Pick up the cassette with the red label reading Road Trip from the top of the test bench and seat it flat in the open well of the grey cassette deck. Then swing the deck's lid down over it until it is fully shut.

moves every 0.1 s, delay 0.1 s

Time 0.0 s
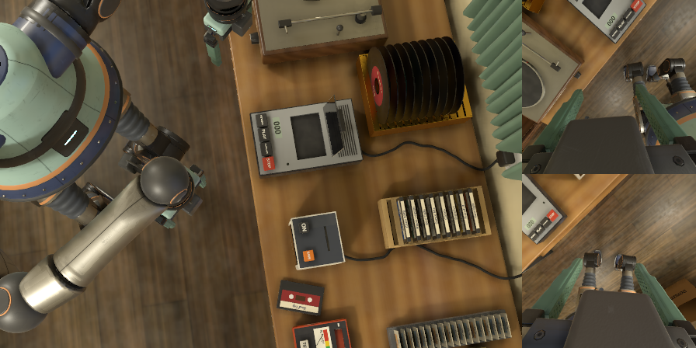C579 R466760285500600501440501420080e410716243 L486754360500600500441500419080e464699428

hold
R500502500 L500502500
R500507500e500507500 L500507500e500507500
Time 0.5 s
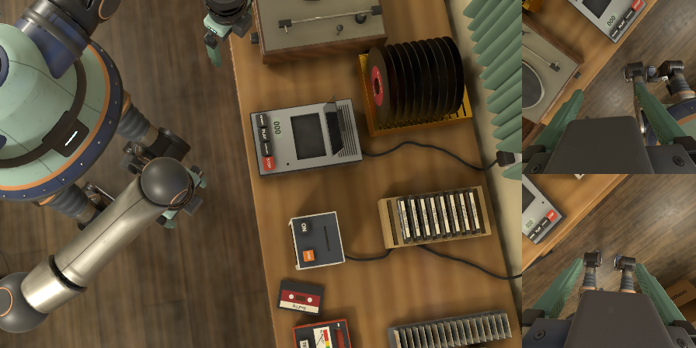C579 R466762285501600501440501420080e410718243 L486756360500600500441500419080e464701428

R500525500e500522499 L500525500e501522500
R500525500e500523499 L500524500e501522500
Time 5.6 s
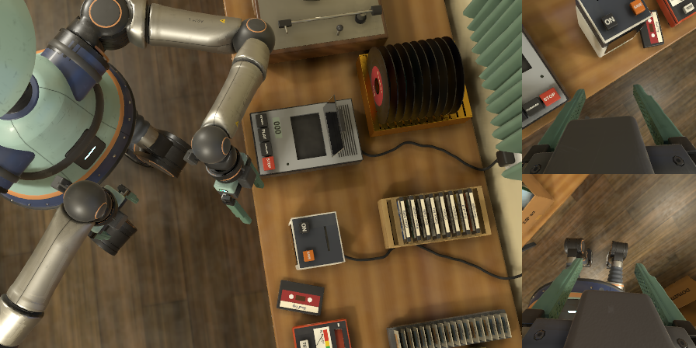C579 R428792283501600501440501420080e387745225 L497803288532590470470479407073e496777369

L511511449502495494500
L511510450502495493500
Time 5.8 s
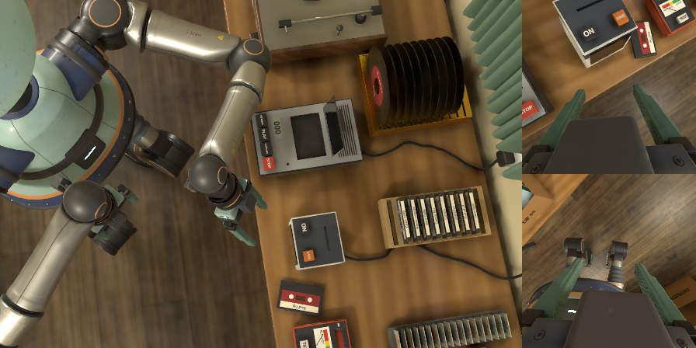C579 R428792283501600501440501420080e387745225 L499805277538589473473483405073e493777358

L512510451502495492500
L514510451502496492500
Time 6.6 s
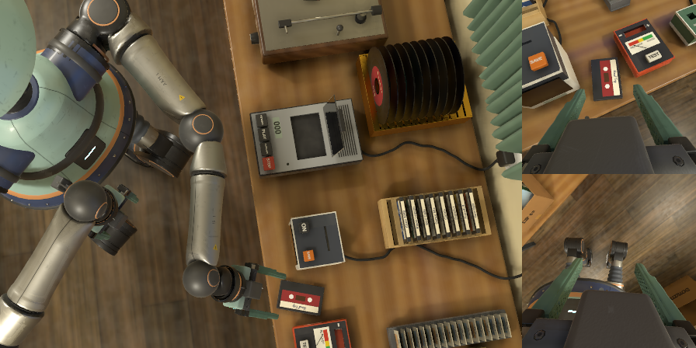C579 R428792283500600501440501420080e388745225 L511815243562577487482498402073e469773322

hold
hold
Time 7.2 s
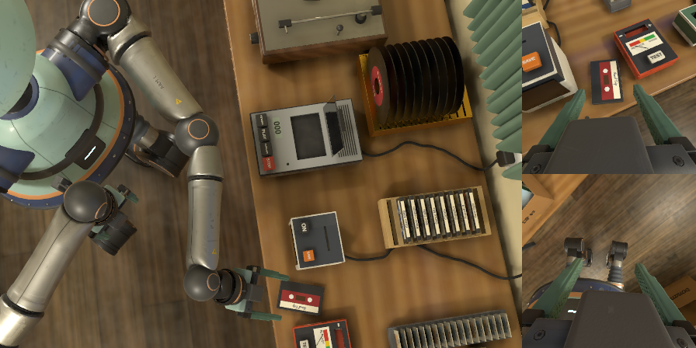C579 R429792283500600501440501420080e387745225 L512817243565575488482500402073e468775321

L505508502
L509514502500498500500
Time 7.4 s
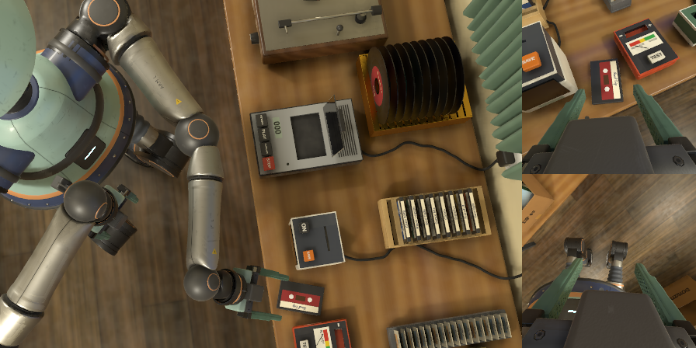C579 R428792283500600501440501420080e387745225 L512817243565575488483500402073e468775321

L512519502
L510522501
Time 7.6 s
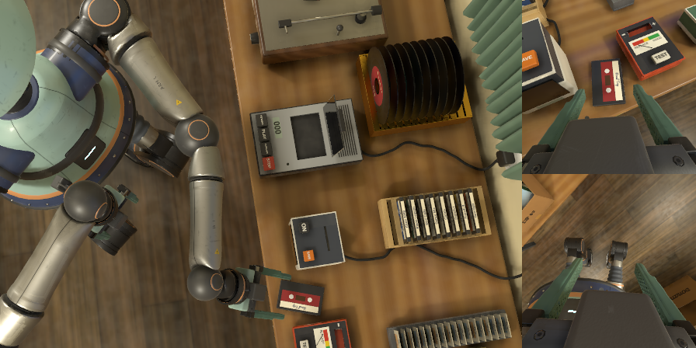C579 R428792283500600501440501420080e387745225 L514820243565575489484500401073e467776321

L508521499
L506515498500500500500
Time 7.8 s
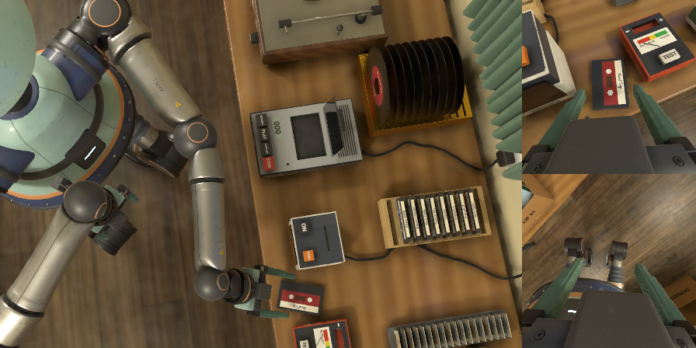C579 R428792283500600501440501420080e387745225 L516825244565575490485500401073e467778320

L504509499
hold
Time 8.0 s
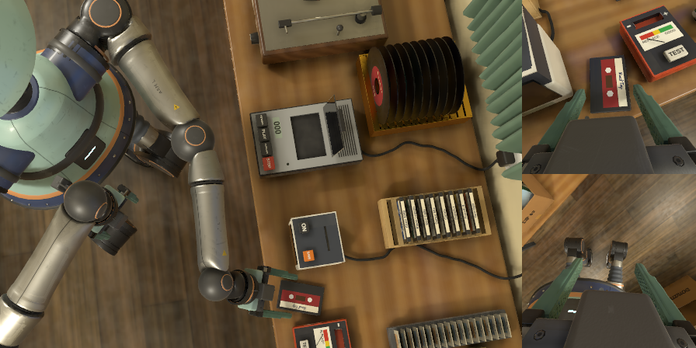C579 R428792283500600501440501420080e387745225 L518829243565575490485500401073e465780319

L500501500
L500500500500500500460
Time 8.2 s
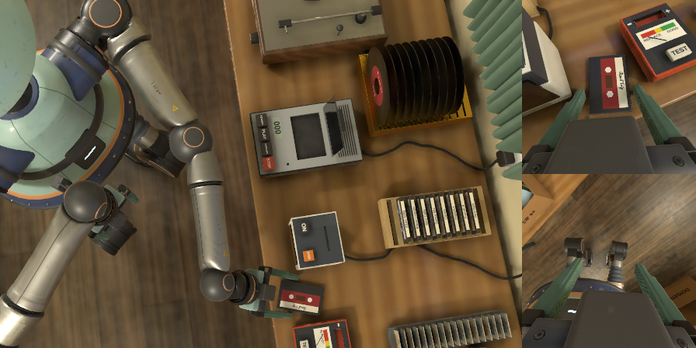C579 R429792283500600501440501420080e387745225 L518830243565575490484500401073e464780319

L500500500500500500460
L500500500500500500460
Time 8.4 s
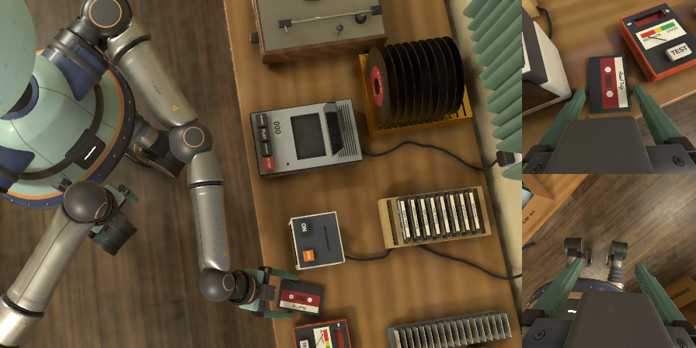C579 R428792283500600501440501420080e387745225 L518830243565575490484500401073e464780319

L500500500500500500460
L501500500500500500490
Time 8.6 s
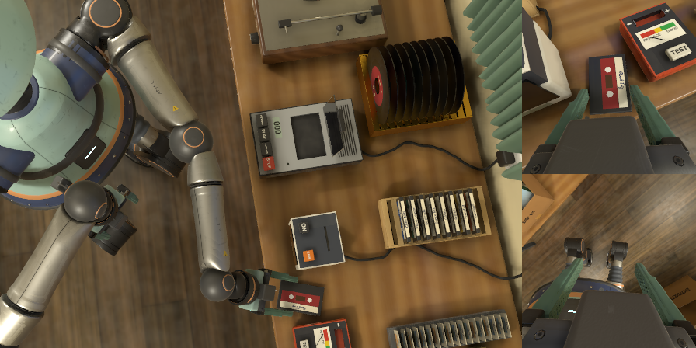C579 R429792283500600501440501420080e387745225 L518830243565575490484500401063e464780319

L500500500500500500490
L500500500500500500490
hold
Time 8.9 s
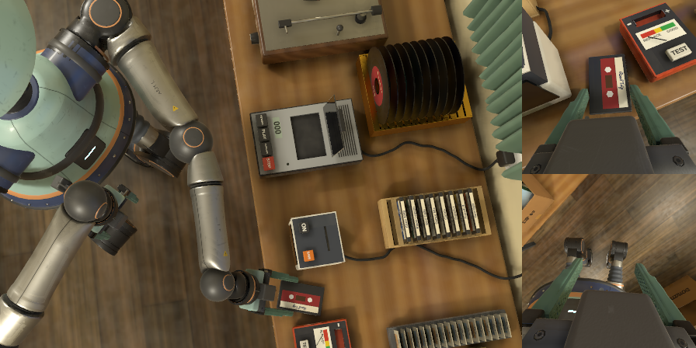C579 R429792283500600501440501420080e387745225 L518830243565575490484500401063e464780319

hold
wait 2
L499494501
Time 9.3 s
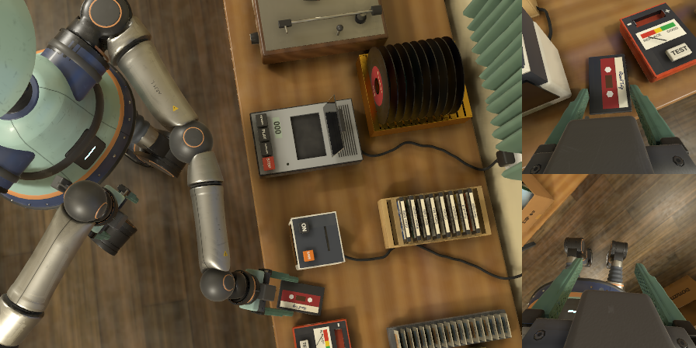C579 R428792283500600501440501420080e387745225 L518830243565575490484500401063e464780319

L496488502500501500500e510492506
L488483504500506500500
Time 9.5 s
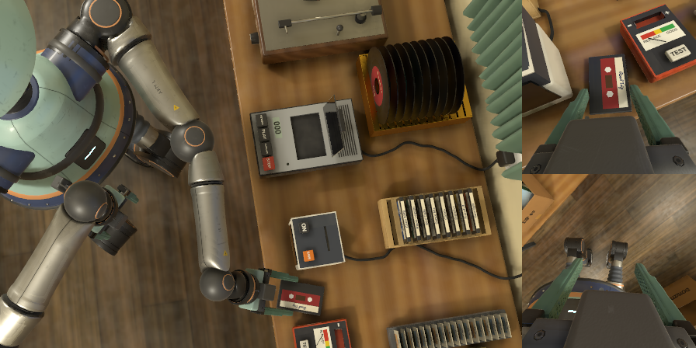C579 R429792283500600501440501420080e387745225 L518828244565575490484500401063e465780319

L480481508500510500500
L474481513500513501500
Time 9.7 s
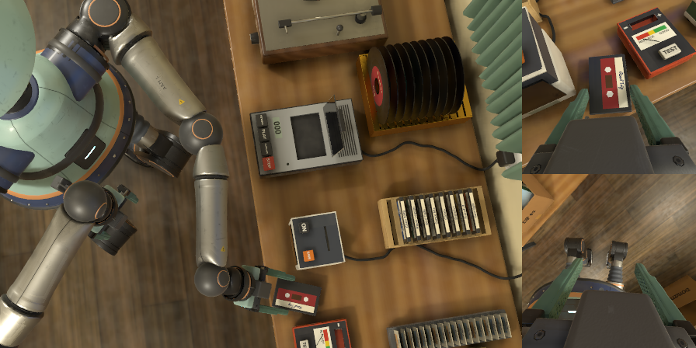C579 R428792283500600501440501420080e387745225 L515824245564575486478500402063e470778323

L470483517501515501500
L469483523501515500500
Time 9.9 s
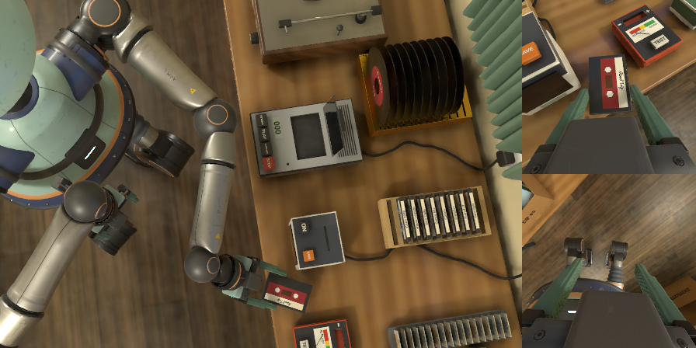C579 R428792283500600501440501420080e387745225 L509820247562575479468500405063e477778329

L471481529501515500500e526493537
L476480535500515500500
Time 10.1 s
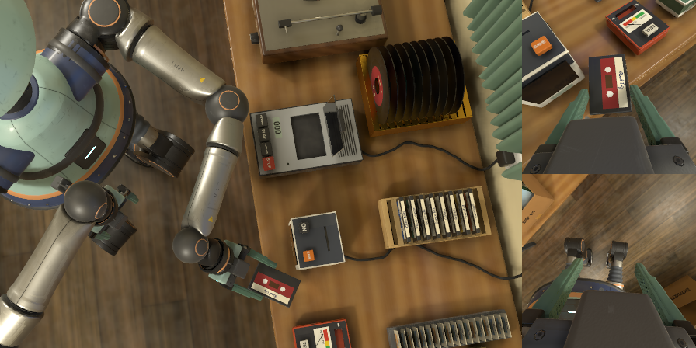C579 R429792283500600501440501420080e387745225 L502816253560575472458500409063e482777336

L481479538501514500500
L488480540501512501500
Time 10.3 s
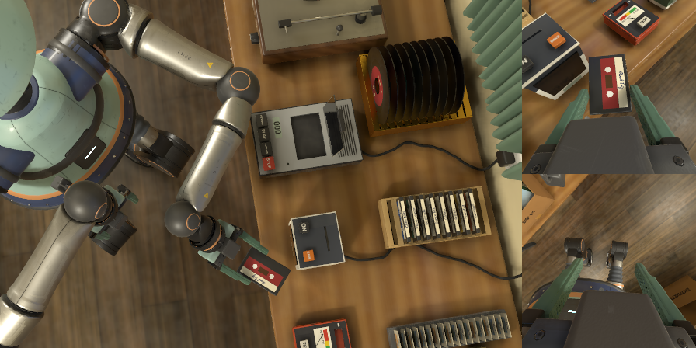C579 R428792283500600501440501420080e387745225 L497812261556575465448500415063e488775345

L494481542501511501500
L499483543500511500500
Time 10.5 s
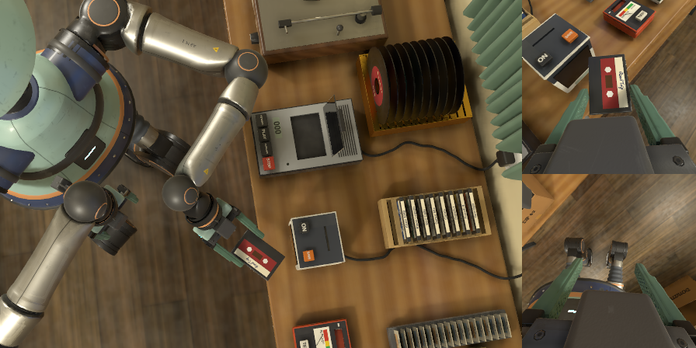C579 R428792283500600501440501420080e387745225 L495807269552576461440500420063e492774354

L504484544500512500500e510494556
L509488543501512500500e506496560
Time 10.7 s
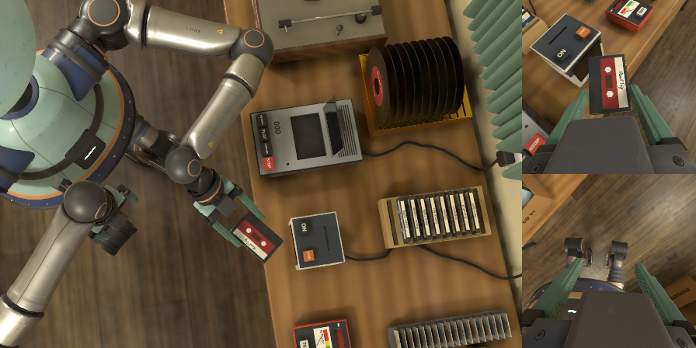C579 R429792283500600501440501420080e387745225 L495804279549575456434500425063e495774365

L513491544501512500500e500497563
L516496542500512500500
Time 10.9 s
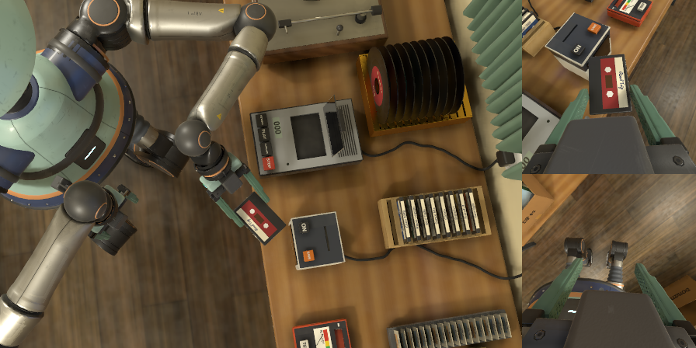C579 R428792283500600501440501420080e387745225 L498801289545576452427500432063e497772378

L518500542500513500500
L519504541500513500500
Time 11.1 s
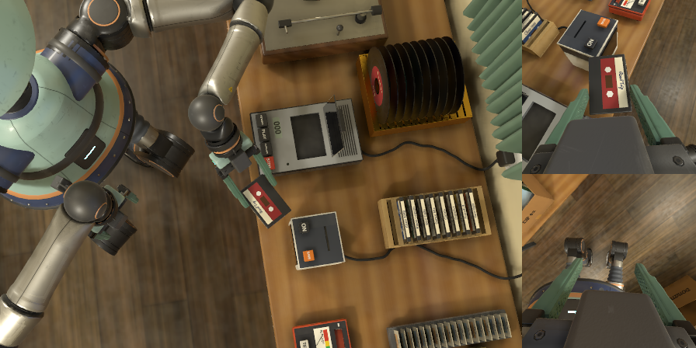C579 R429792283501600501440501420080e387745225 L501800298540575448421500439063e496772392

L520506540500512500500
L521509540500513500500
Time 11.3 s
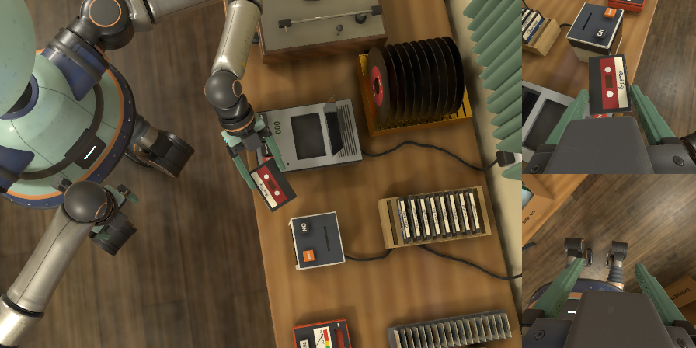C579 R429792283500600501440501420080e387745225 L506801307535575444415500447063e492773407

L521512539500513500500
L522514539501513500500
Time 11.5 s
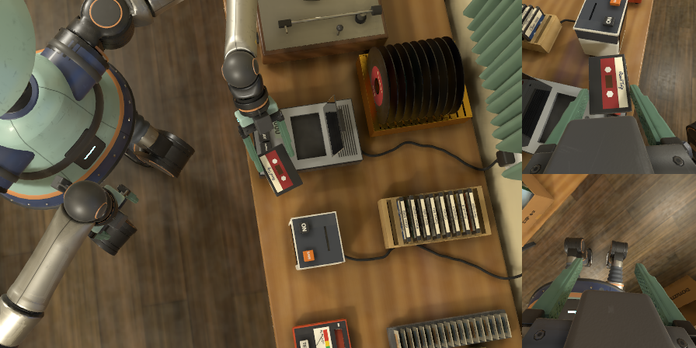C579 R429792283500600501440501420080e387745225 L510804316529575441410500456063e486773418

L522516538501514500500
L519516536500514500500
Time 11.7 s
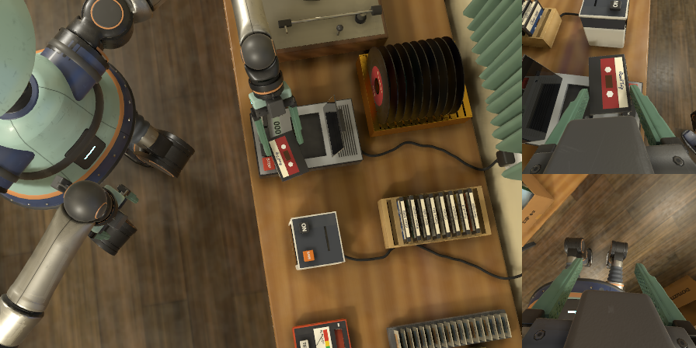C579 R428792283500600501440501420080e387745225 L515807325522576439406500465063e480772427

L517516534500513499500
L514513526500510499500
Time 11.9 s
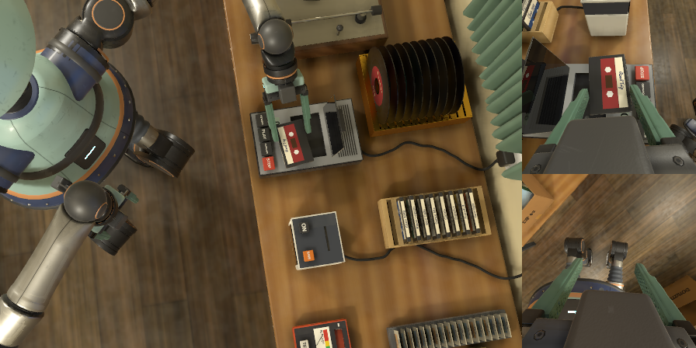C579 R429792283500600501440501420080e387745225 L519810333516575436403499475063e475771432

L509509517500507499500
L504504509
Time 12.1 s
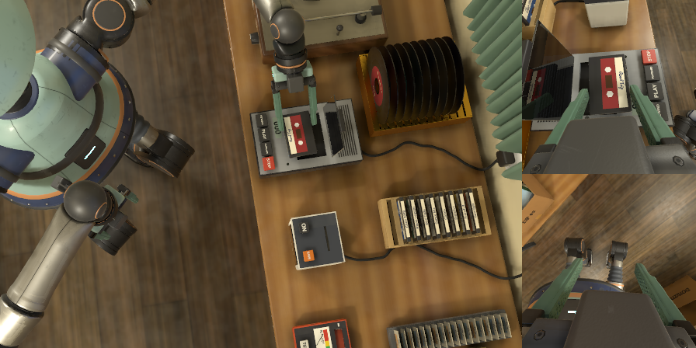C579 R429792283500600501440501420080e387745225 L522813338512575435402500481063e473770434

L501501503501501500500
hold
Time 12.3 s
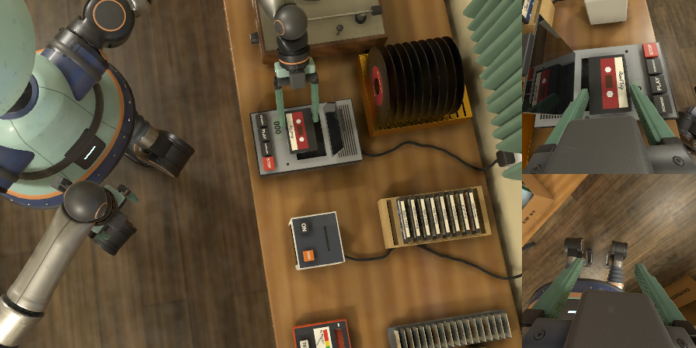C579 R428792283500600501440501420080e388745225 L522814339511575435401500483063e472770435

hold
hold
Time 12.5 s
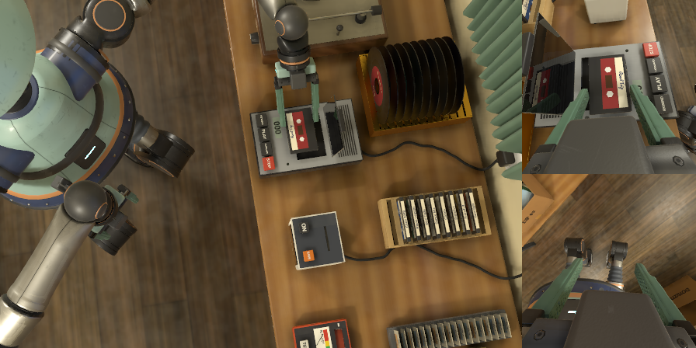C579 R429792283500600501440501420080e388745225 L523814339511576436401500483063e472770434

L503501498
L506502496
L508503496
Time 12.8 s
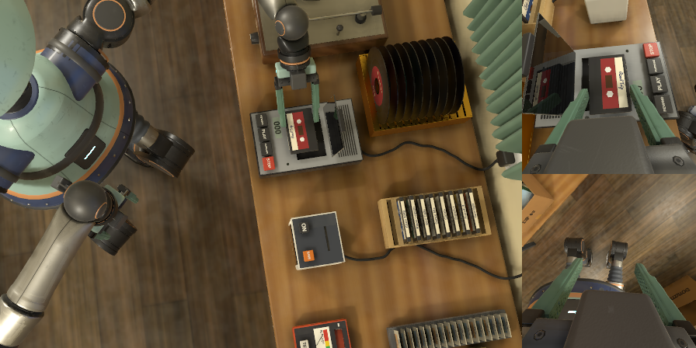C579 R428792283500600501440501420080e388745225 L523814339511576435401500483063e473770434

L508503496
L508503495
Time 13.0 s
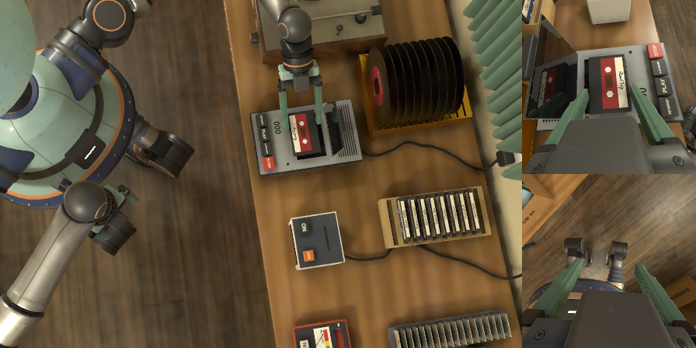C579 R429792283500600501440501420080e388745225 L525814338511576435401500483063e474771433

L507502496
L504504498
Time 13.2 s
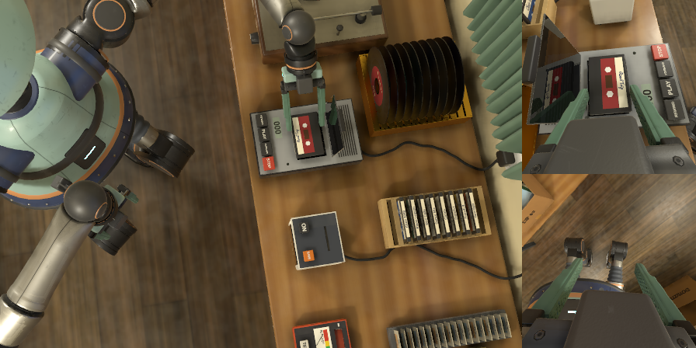C579 R428792283500600501440501420080e388745225 L527815337511576435401500483063e475772431

L501506499
L500509500
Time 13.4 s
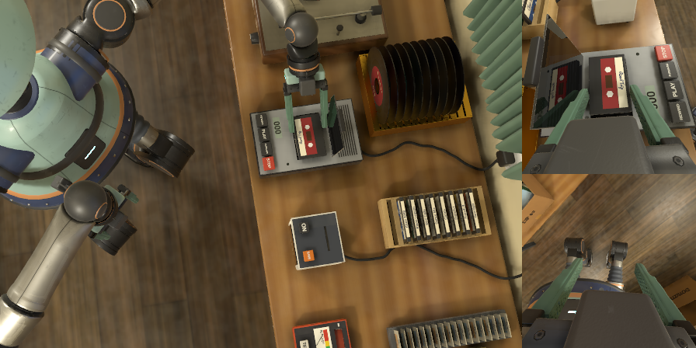C579 R428792283500600501440501420080e388745225 L527816336511576435401500483063e476772430

L500509500
L500506501
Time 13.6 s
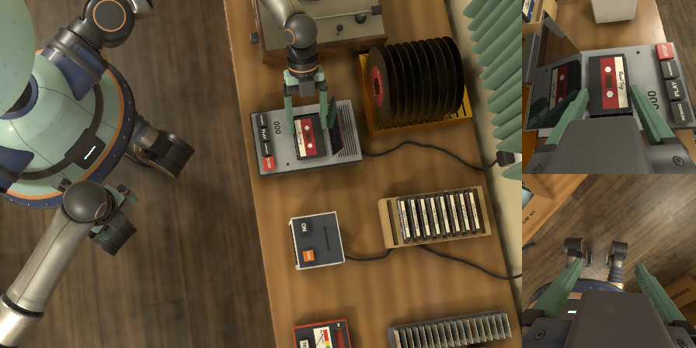C579 R428792283500600501440501420080e388745225 L527817336511575435401500483063e476772430

hold
hold
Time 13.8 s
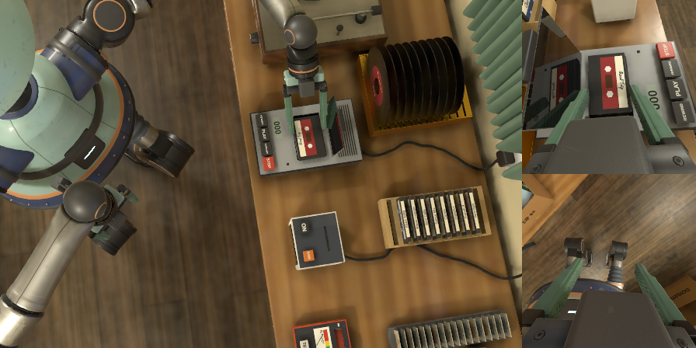C579 R428792283501600501440501420080e388745225 L527818336511575435401500483063e476772431

L500502501
L500500502500500500500
L500499503
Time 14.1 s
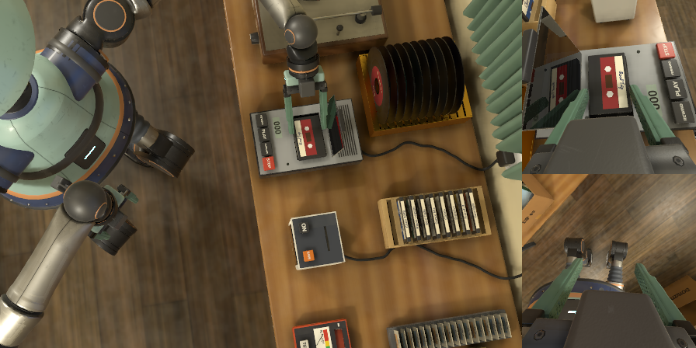C579 R428792283500600501440501420080e388745225 L527818336511575435401500483063e476772431

L500500504501500500500
L500500502503500500500
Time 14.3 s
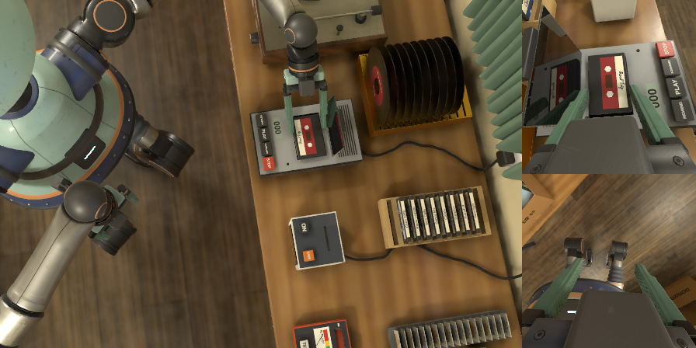C579 R428792283500600501440501420080e388745225 L527818337511575435401500484063e476772431

L500501501504500500500
L500502500504500500500
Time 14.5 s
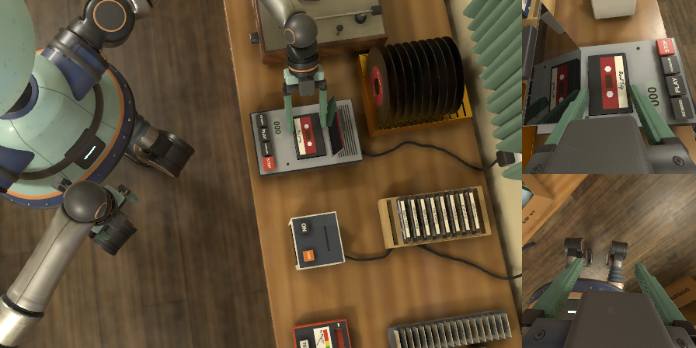C579 R428792283500600501440501420080e388745225 L527818337511577437401500483063e476772431

L500503500503500501500
hold
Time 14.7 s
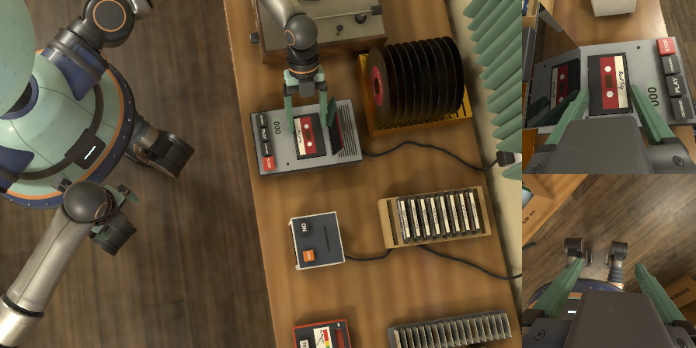C579 R428792283500600501440501420080e388745225 L527818337510579439401500483063e477772430

hold
L500503500500500500510
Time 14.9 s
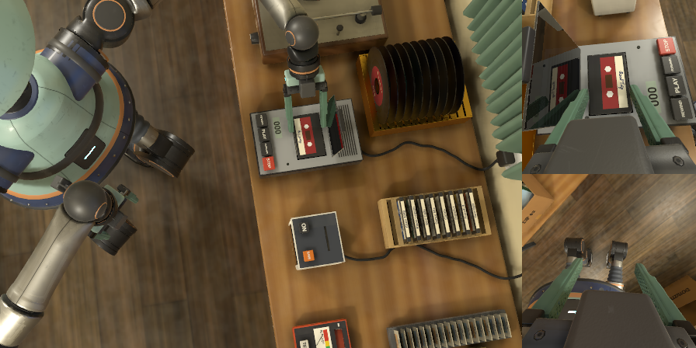C579 R428792283501600501440501420080e388745225 L527818337510579439401500483063e477773429

L500503500500500500504
L500502500
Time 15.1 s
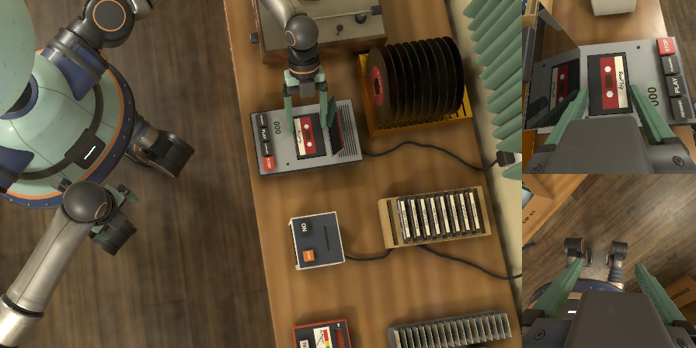C579 R428792283501600501440501420080e388745225 L527818337510579439401499484068e477773430

L502497500
L501489500502499500500
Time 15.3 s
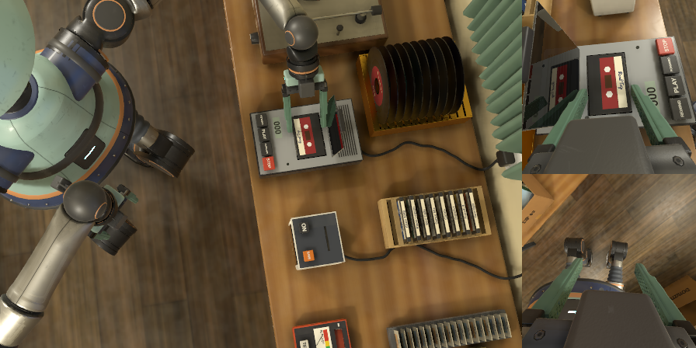C579 R428792283500600501440501420080e388745225 L527818337510579439401500484066e477773430

L501475498507499501500
L500465497512500502500
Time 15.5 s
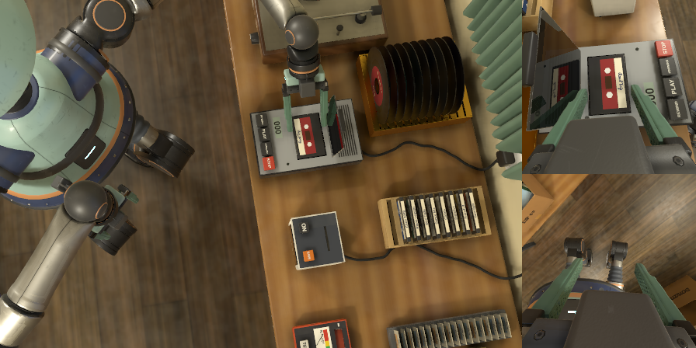C579 R429792283500600501440501420080e388745225 L527815337510581442401499483067e477773429

L502461497516500502500e524492470
Re499499500 L505459497517500502500e526486462
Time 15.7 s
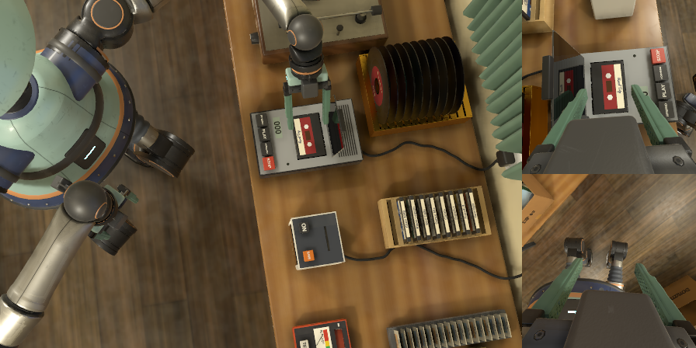C579 R429792283500600501440501420080e388745225 L527807337508586450401499483067e481772425

L507463497518500502500
L510471498518499502500
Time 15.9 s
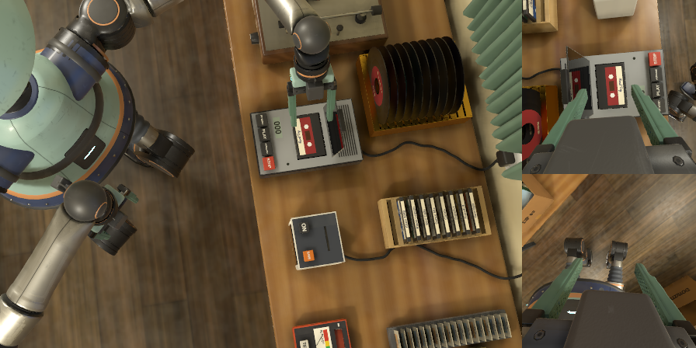C579 R428792283500600501440501420080e387745225 L528798336506592461401499483067e487769417

L515481499517499502500
L520490500517500503500
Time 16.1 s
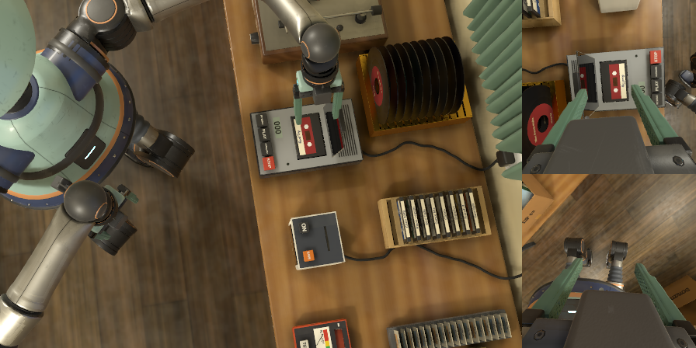C579 R428792283500600501440501420080e387745225 L530792335505596474402500482067e491766407

L521500500516500503500
L519508500513500502500
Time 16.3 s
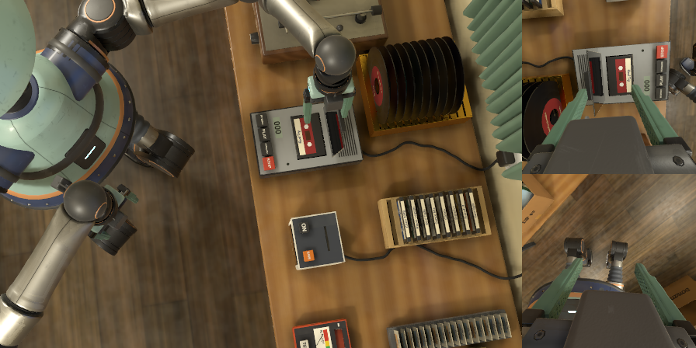C579 R429792283500600501440501420080e387745225 L535790335501599486402499483067e494762397

L514514501510500501500
L507517500507500500500
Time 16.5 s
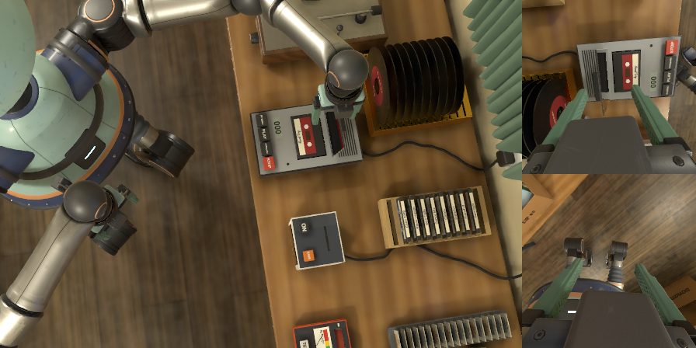C579 R428792283500600501440501420080e387745225 L539793335500600495402499483067e496760389

L498517499
L490514498501500500492
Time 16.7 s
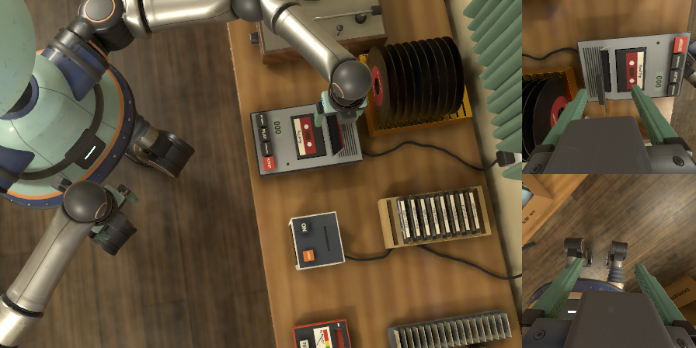C579 R429792283500600501440501420080e387745225 L539796335500600500402500482067e496761386

L482508497500500500500e498501513
L478503496500500500487e497496514
